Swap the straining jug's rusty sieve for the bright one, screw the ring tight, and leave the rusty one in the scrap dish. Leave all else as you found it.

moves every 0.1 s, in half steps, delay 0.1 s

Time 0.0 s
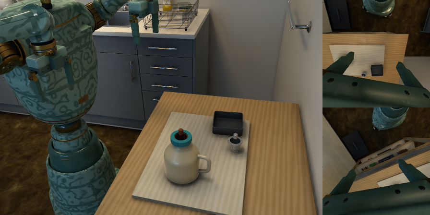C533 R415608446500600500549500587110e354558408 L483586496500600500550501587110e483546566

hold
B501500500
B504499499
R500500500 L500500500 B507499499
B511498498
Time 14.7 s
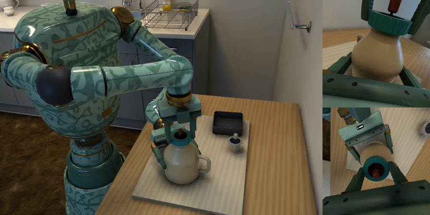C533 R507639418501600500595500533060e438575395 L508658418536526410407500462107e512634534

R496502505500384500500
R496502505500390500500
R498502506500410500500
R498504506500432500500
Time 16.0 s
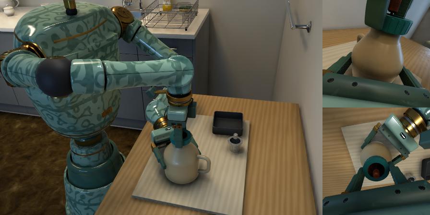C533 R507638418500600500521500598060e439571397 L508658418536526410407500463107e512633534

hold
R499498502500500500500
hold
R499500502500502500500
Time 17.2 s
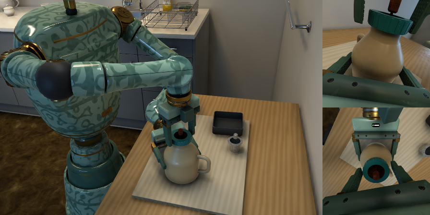C533 R507639418500600500587500549073e439573396 L508659417536526410407500463107e512633534

R498500499500616500500
R499498502500616500500
R499498504499616502500
R499500502502616501500
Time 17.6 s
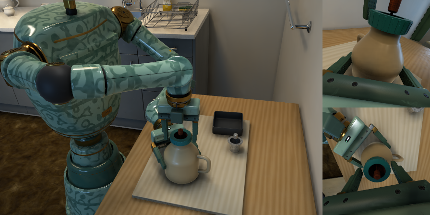C533 R507639418500600500595500469073e439574396 L508659417536526410407500463107e512633534

R500500500502614501500
R498498499500616500500
R500498500499614502500
R499498502499616502500e501520498
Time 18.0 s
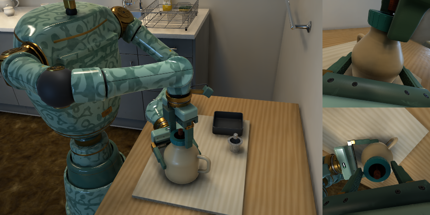C533 R507639418500600500541500409073e438577395 L508659417536526410407500463107e512633534

R499498502500616500500
R498498499500616500500
R498500499502614501500
R500500500501616502500
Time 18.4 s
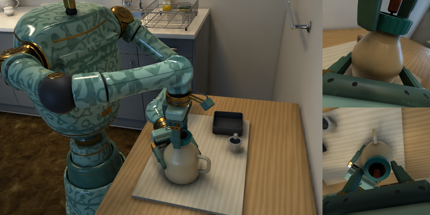C533 R507639418500600500470500404073e438580394 L508659417536526410407500463107e512633534

R499498502499616502500
R499498502499614502500
R498498501500616500500
R498498499500616500500
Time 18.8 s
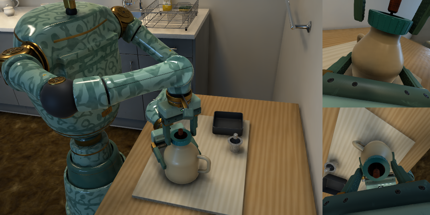C533 R507639418500600500406500466073e439583394 L508659417536526410407500463107e512633534

R498500499500616500500
R499500502502614501500
R499500502502614501500
R499498502501614502500
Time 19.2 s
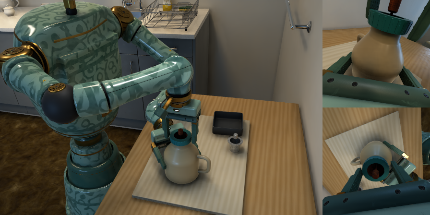C533 R507639418500600500412500547073e438587394 L508659417536526410407500463107e512633534

R498498499501616502500
R500498500500614500500
R498498499500600500500e501526502
R499498502500580500500
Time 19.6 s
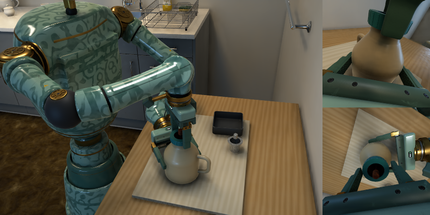C533 R507639418500600500474500597073e439591394 L508659417536526410407500463107e512633534

R498500501500550500500
R499500502500520500500
hold
R499498502500500500474
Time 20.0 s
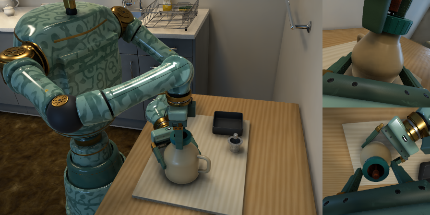C533 R507639418500600500514500599073e439595395 L508659417536526410407500463107e512633534

hold
hold
hold
R499498502500496500500
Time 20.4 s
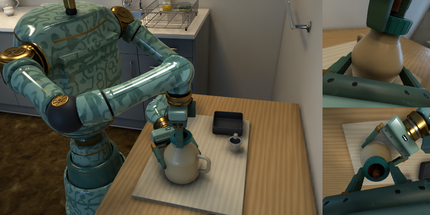C533 R507639418500600500514500599060e439594395 L508658418536526410407500463107e512633534

R498498501500480500500
R498498501500458500500
R499498502500428500500
R499498502500402500500
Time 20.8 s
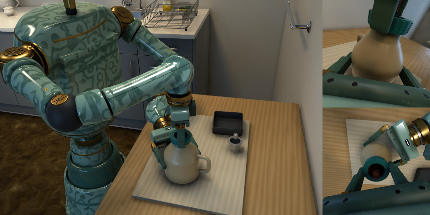C533 R507639418500600500500500600060e439594395 L508658418536526411407500462107e512633534

R499498502500388500500
R497498503498384499500
R499498504499384498500
R499500504499384498500
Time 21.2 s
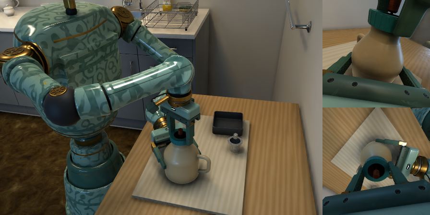C533 R507639418500600500425500566060e439589394 L508658418536526410407500462107e512633534

R499500502501384498500
R499500502501384498500
R499500502501384498500
R499500504501384498500
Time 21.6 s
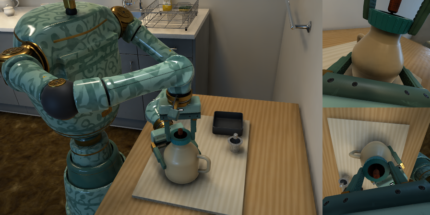C533 R507638418499600500401499489060e439584394 L508658418536526411407500462107e512633534

R499500504501382496500
R499500504501382496500
R499500504501386496500
R499500504503384497500
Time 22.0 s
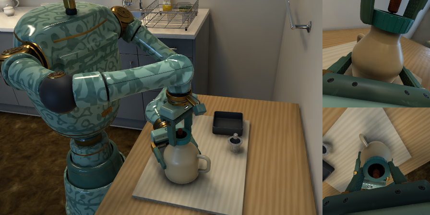C533 R507638418499600499433499426060e439580395 L508658418537526411407501462107e512633534

R499500504503384497500
R499500504502384499500
R500500506502384499500
R498500506504382499500
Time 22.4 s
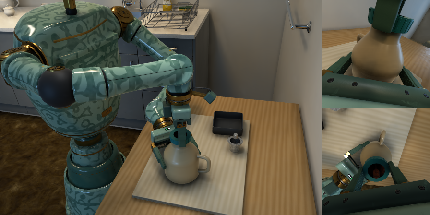C533 R507638418499600498520498402060e439577395 L508658418536526411407501462107e512633534

R498500506504384499500
R496500505504384499500
R496500505504386499500
R496500505504384501500
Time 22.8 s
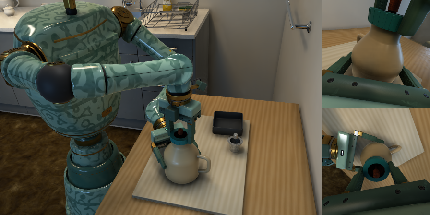C533 R507638418501600498585499448060e439574396 L508658418536526411407500462107e512633534

R496498505502384501500
R496498505502384501500
R496498505502384501500
R497498503502384501500
